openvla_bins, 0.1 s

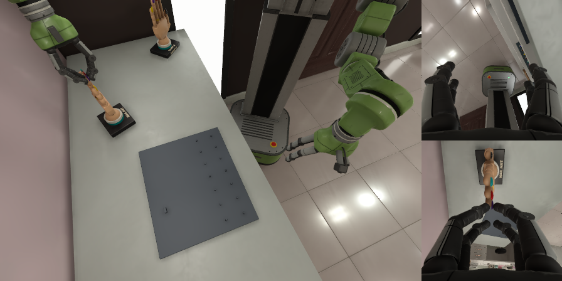R -358 -185 552, 19 66 73, 75 -58 32, 5, tips 18 -11 147, 18 10 147, -18 10 147, -18 -11 147. L 312 55 579, 1 48 88, -97 -21 13, 126, tips 18 74 147, 18 -74 147, -18 -74 147, -18 74 147. Base. Camera 638, -1 -48 -87

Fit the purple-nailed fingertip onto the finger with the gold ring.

128 126 123 128 128 128 14 128 128 128 128 128 128 128 128 128 128 128 128 128 128 128 128 128 128 255 128 128 128 128 128 128 128 128 128 128 128 128 128 128 128
